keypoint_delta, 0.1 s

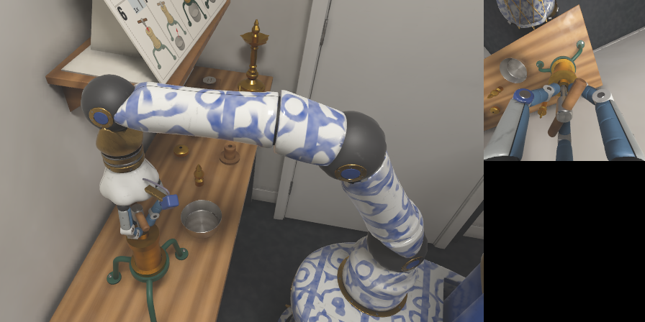R -157 534 392, 1 100 -3, -91 -1 -42, 15, tips 0 -16 147, 14 7 147, -13 8 147. Base. Camera 773, 3 69 72, 100 -5 0

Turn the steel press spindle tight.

R500500500526500512474499488t500484499i514509499m485509499
